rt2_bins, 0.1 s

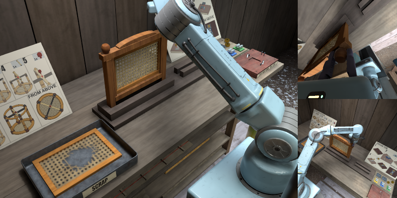R 631 -141 310, 0 1 -100, -47 -88 -1, 29. Base. Camera -98 618 779, 58 -52 -63, -67 -74 0

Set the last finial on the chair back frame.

0 127 129 128 128 128 101 250 128 128 128
